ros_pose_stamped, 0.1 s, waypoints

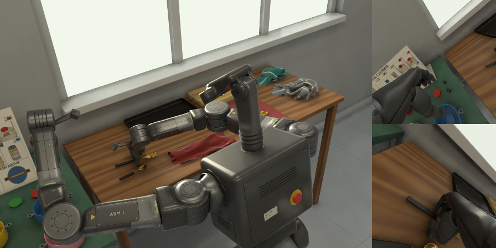R 603 158 -4, 0 -1 -100, 98 -19 1, 12, tips 18 27 106, 17 66 107, 6 43 74, -10 40 66, -22 39 59. L 546 463 222, 1 0 -100, -100 0 -1, 72, tips 15 -3 125, 21 -90 126, 4 -91 125, -13 -91 122, -28 -93 108. Base. Camera -510 584 937, 71 -44 -55, -56 -83 -6
right_pose: {position: {x: 0.6028, y: 0.1576, z: -0.0044}, orientation: {x: 0.772, y: 0.636, z: 0.000, w: 0.004}}
right_gripper: {position: 0.0124}
right_thumb: {thumb_x: 0.0177, thumb_y: 0.0272, thumb_z: 0.1063}
right_index: {index_x: 0.0174, index_y: 0.0661, index_z: 0.1073}
right_middle: {middle_x: 0.0064, middle_y: 0.0432, middle_z: 0.0738}
right_ring: {ring_x: -0.0098, ring_y: 0.0402, ring_z: 0.0657}
right_little: {little_x: -0.0217, little_y: 0.0395, little_z: 0.0595}
left_pose: {position: {x: 0.5457, y: 0.4633, z: 0.2219}, orientation: {x: -0.707, y: 0.707, z: -0.003, w: 0.002}}
left_gripper: {position: 0.0720}
left_thumb: {thumb_x: 0.0148, thumb_y: -0.0035, thumb_z: 0.1248}
left_index: {index_x: 0.0213, index_y: -0.0905, index_z: 0.1258}
left_middle: {middle_x: 0.0037, middle_y: -0.0905, middle_z: 0.1253}
left_ring: {ring_x: -0.0129, ring_y: -0.0911, ring_z: 0.1218}
left_little: {little_x: -0.0279, little_y: -0.0928, little_z: 0.1080}
base: {forward: 0.0000, left: 0.0000, turn_left: 0.000}

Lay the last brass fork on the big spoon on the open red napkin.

right_pose: {position: {x: 0.6026, y: 0.1576, z: -0.0043}, orientation: {x: 0.775, y: 0.632, z: 0.002, w: 0.000}}
right_gripper: {position: 0.0117}
right_thumb: {thumb_x: 0.0177, thumb_y: 0.0282, thumb_z: 0.1063}
right_index: {index_x: 0.0176, index_y: 0.0667, index_z: 0.1081}
right_middle: {middle_x: 0.0064, middle_y: 0.0434, middle_z: 0.0735}
right_ring: {ring_x: -0.0098, ring_y: 0.0402, ring_z: 0.0658}
right_little: {little_x: -0.0216, little_y: 0.0394, little_z: 0.0596}
left_pose: {position: {x: 0.5456, y: 0.4624, z: 0.2225}, orientation: {x: -0.707, y: 0.707, z: -0.006, w: -0.002}}
left_gripper: {position: 0.0721}
left_index: {index_x: 0.0213, index_y: -0.0907, index_z: 0.1258}
left_middle: {middle_x: 0.0037, middle_y: -0.0907, middle_z: 0.1253}
left_ring: {ring_x: -0.0129, ring_y: -0.0913, ring_z: 0.1218}
left_little: {little_x: -0.0275, little_y: -0.0920, little_z: 0.1082}
base: {forward: -0.0004, left: -0.0005, turn_left: 0.000}
